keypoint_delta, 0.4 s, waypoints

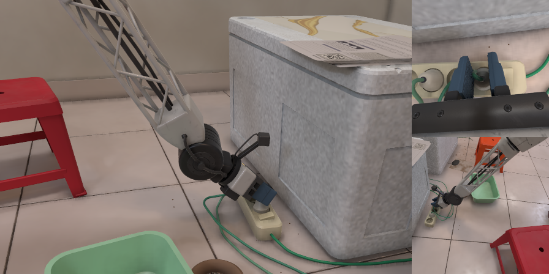R 143 474 791, 78 61 14, 27 -13 -95, 23. Camera 548, 1 39 92, 100 -2 0

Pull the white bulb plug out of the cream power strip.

R506499475499494503487507546
